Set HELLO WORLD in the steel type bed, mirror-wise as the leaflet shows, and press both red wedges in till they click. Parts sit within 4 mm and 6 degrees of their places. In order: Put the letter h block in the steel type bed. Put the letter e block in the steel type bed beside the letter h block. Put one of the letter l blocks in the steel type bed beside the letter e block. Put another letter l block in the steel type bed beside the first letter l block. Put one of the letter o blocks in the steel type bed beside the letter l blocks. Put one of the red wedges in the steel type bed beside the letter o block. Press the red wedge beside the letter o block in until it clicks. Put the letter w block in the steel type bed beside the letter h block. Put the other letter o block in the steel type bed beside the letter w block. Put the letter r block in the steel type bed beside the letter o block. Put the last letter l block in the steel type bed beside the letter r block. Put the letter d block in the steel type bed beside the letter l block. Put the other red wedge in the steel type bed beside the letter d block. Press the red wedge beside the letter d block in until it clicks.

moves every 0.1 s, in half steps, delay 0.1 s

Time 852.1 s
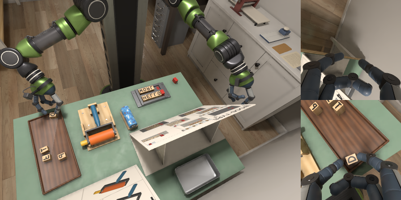C558 R412670331506589456401512510007t500476645i512521647m488478598e455592407 L616646340527587460560452436008t500524646i512477647m488521597e548592447

R500526503
R500526503
R500520503
hold
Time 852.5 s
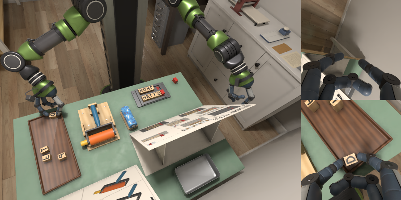C558 R412674331506589456401512510007t500476645i512521647m488478598e454592406 L616646340527587460560452436008t500524646i512477647m488521597e548592447

R499504502
hold
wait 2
Rt500505500i500497500
hold
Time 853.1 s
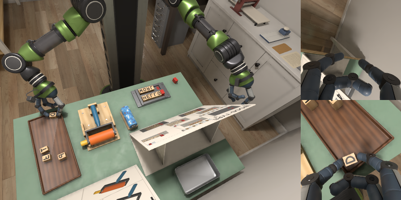C558 R412675331506589456401512510007t500476645i512521647m488478598e453592405 L616646340527587460560452436008t500524646i512477647m488521597e548592447

hold
Rt500502500i500498500
Rt500503500i500497500
Rt500504500i500496500
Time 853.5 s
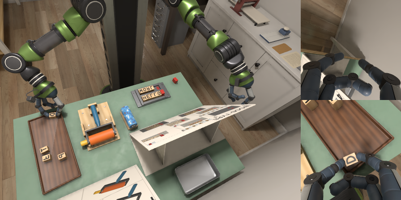C558 R412675331506589456401512510002t500480646i512519647m488478598e453592405 L616646340527587460560452436008t500524646i512477647m488521597e548592447

Rt500505500i500495499
Rt500505499i500494498
Rt500504498i500493497
Rt500504497i500492496
hold
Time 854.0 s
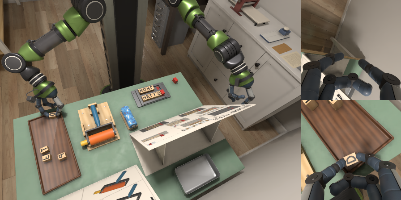C558 R412675331506589456401512510000t500481646i512519647m488478598e453592405 L616646340527587460560452436008t500524646i512477647m488521597e548592447

hold
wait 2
R500492503
R502482501
R510466503500496500500
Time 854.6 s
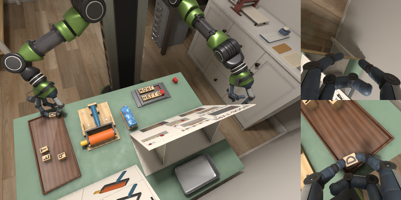C558 R412675331506589456401512510000t500481645i512518646m488478598e453592405 L616646340527587460560452436008t500524646i512477647m488521597e548592447

R523452502503488502500
R552440501505476506500
R579432501508462509500
R613434502508450509500
